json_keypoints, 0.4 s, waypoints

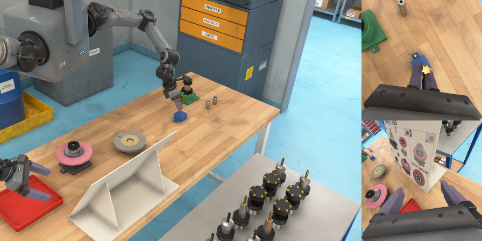R 280 -469 208, 58 53 -62, 56 -81 -17, 94. L 423 403 80, 35 22 -91, 54 -84 0, 10. Base. Camera 974 -1225 1118, -26 79 -55, 93 36 8
{"right": {"points": [210.9, -532.7, 282.3, 248.1, -422.7, 217.8, 312.2, -514.9, 198.2]}, "left": {"points": [381.3, 376.8, 189.8, 431.4, 390.4, 80.5, 414.9, 416.0, 80.4]}, "base": [0.0, 0.0, 0.000]}

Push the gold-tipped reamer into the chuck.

{"right": {"points": [211.1, -532.4, 282.6, 248.3, -422.4, 218.1, 312.4, -514.6, 198.4]}, "left": {"points": [381.3, 391.9, 243.3, 426.6, 412.8, 133.7, 414.7, 428.9, 133.6]}}
